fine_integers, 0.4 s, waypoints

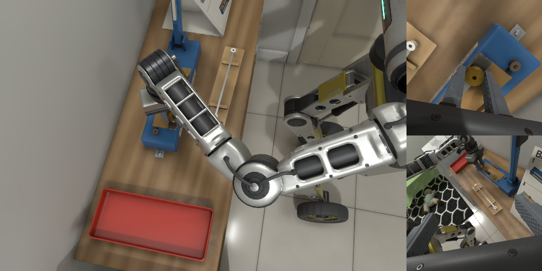R 303 -308 406, 33 79 -52, 83 -50 -23, 110. L 518 128 74, 0 0 -100, 94 35 0, 25. Base. Camera 351 489 847, 10 -38 -92, -99 -11 -6
30317,-30824,40593,-20577,-9934,-9606,11000,51821,12756,7424,-17870,-25808,25,2491,0,0,0

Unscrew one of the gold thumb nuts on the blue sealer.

30259,-30785,40568,-20578,-9934,-9607,11000,51898,12854,7470,-17903,-25772,-3,3991,-57,2,5
